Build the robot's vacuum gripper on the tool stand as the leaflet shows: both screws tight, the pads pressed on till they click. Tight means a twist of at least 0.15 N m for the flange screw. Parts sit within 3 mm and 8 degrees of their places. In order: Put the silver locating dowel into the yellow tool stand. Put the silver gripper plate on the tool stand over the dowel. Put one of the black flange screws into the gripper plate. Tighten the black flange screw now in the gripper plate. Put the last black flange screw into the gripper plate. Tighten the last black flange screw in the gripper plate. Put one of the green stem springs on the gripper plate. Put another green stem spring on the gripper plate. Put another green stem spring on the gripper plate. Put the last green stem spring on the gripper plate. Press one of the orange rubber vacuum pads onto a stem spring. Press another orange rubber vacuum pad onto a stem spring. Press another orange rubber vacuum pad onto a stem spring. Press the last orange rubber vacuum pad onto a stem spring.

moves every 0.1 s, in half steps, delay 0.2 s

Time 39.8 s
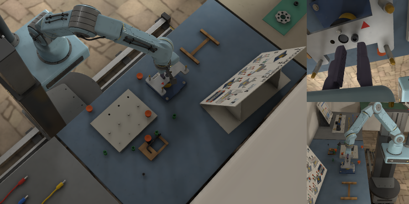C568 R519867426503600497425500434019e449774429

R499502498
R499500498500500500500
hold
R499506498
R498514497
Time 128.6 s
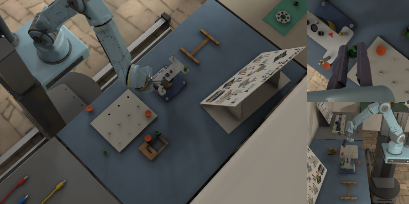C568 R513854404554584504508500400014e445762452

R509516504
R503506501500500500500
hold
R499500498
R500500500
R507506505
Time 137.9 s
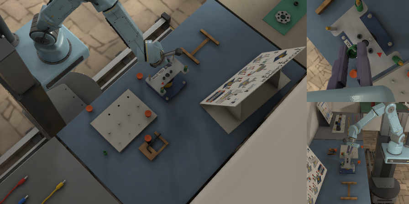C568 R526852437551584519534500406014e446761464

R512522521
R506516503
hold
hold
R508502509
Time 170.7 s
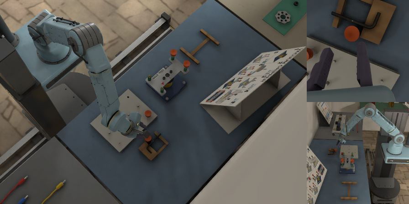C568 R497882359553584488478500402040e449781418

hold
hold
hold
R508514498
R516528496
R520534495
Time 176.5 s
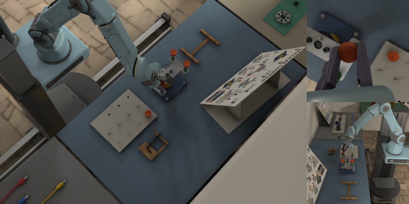C568 R519860408555583492491496400026e447763453

hold
hold
hold
R494492501
R486480499
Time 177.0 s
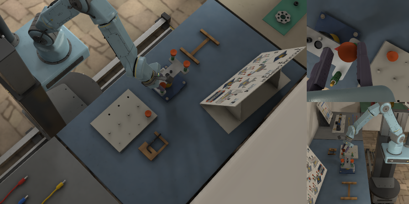C568 R519860408555583491491496401040e447762453

R473474493
R456482479503500501500
R446508462504500502500
R446542446504498502500
R448564437
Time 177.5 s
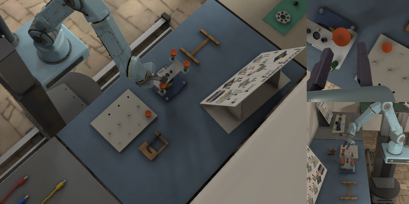C568 R510856403554584493491497400040e441759451

R449568435503498501500
R456564442504500502500
R470562455e510534441
R485550469
R498536485
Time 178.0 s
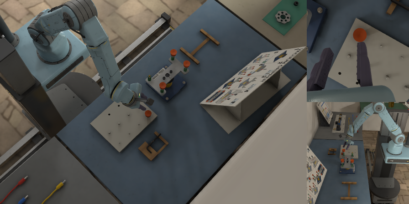C568 R498874388553585496492500400040e444767434

R507522496
hold
hold
hold
hold
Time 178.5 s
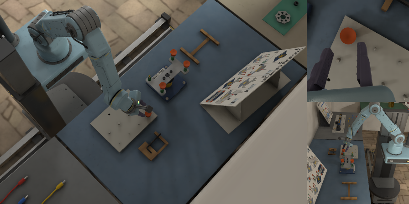C568 R498879385553585496492500400040e446771430

R507516501
R516532500
R521536500
R518530499
R516526500
R514522501500498500460
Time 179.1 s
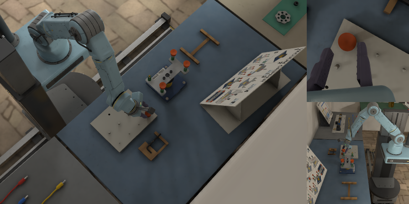C568 R501885386552585496492500400040e449775428

R509512504
R504504507500500500500
hold
hold
hold
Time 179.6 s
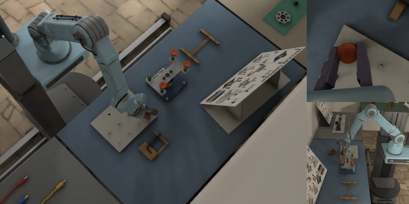C568 R504889386553585496493500400026e453778427

hold
hold
hold
R490482499
R480460502
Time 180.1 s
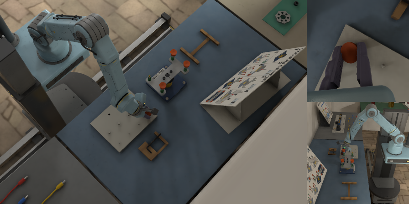C568 R504889387553585496493500400022e453778427

R471434519500496500500
R473422541500492500500
R483418567500488500500
R496422590501482502500
R504426599501480502500
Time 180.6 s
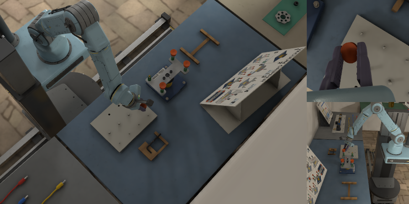C568 R498874393553585498497500400022e445768434

R504426599500480500500
R506436591502482499500
R512452578503484501500
R516484548501490502500
R517512518
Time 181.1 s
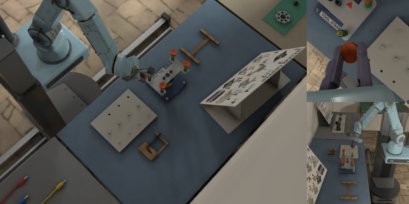C568 R499855418553585507514500401022e431754452

R511516503
hold
hold
hold
R510504501
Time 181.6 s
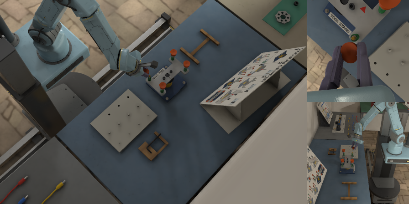C568 R501856422552585509517500401022e432754455

R518508503
R520508503
R514506501
R507504501
hold
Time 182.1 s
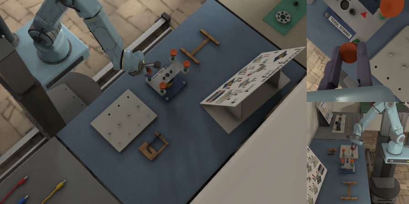C568 R505857423552585509517500401024e435755454

hold
R502508499
R501516497
R501520497e507506484
R502520499
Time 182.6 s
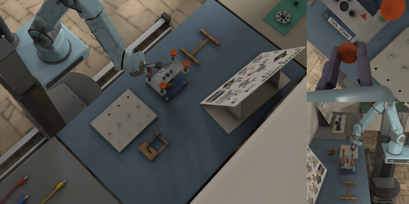C568 R506859422552585509517500401026e436756454

R504520500
R503518501
hold
hold
R502506499
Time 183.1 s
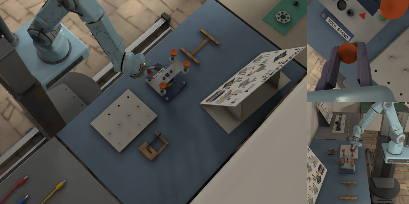C568 R506861422553585509517500401026e437757451

R500498500
R499496498
hold
R499496498
hold
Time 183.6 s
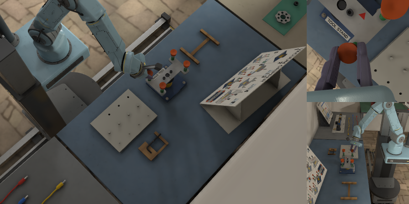C568 R506861422552585508517499401026e437757452

R499496498502500499513
hold
hold
R500500500501500502500
R498498501
R492486498
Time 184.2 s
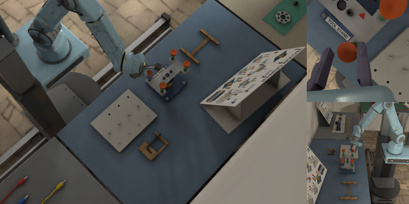C568 R505861422552585509517500401040e437756452

R485468495
R493448495
R512430500500500500511
R543424510499500503500
R569426516499500503519
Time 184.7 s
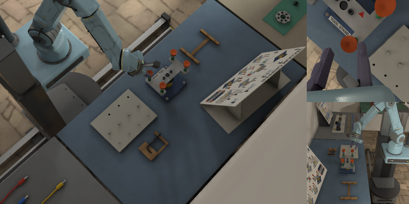C568 R504852421552585509517500401040e432754454

R582428518499500503500
R578430515499500503505
R570436513
R560446512
R542462508501500502500
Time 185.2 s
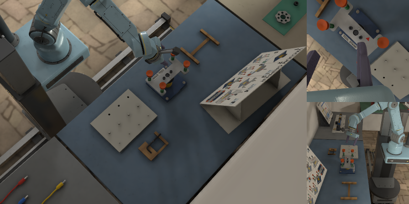C568 R523831425550586508517500401065e435754462

R526476506
R513490502
hold
hold
hold
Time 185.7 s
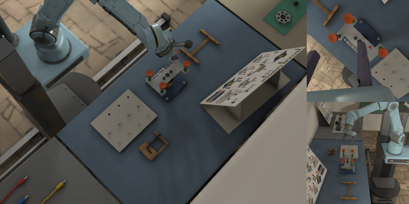C568 R531824427549587509517501401065e440756464

hold
hold
hold
hold
hold
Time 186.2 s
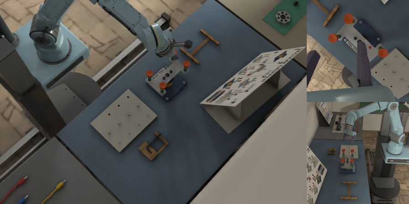C568 R531824427549587509517501401065e440756464

hold
hold
hold
hold
hold
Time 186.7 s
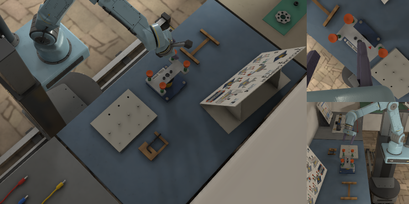C568 R531824427549587509517501401065e440756464

done
